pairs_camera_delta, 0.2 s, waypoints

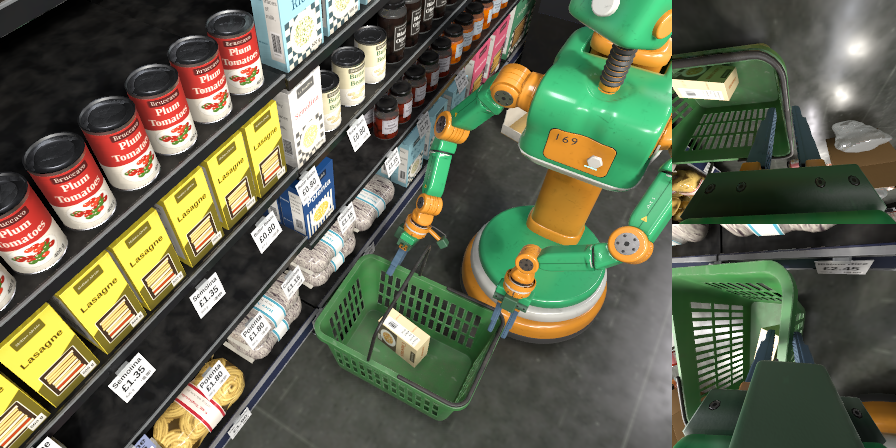R 161 125 1538, -35 77 53, 48 -34 81, 26. L 400 260 1346, -13 80 59, 84 40 -36, 23. Camera 1501, -4 -63 -78

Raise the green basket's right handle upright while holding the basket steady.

R: position x=+1 y=+0 z=-1 rotation rx=-0.5 ry=+0.0 rz=-0.1 grip=-4 | L: position x=+0 y=+0 z=+0 rotation rx=+0.0 ry=-0.1 rz=+0.0
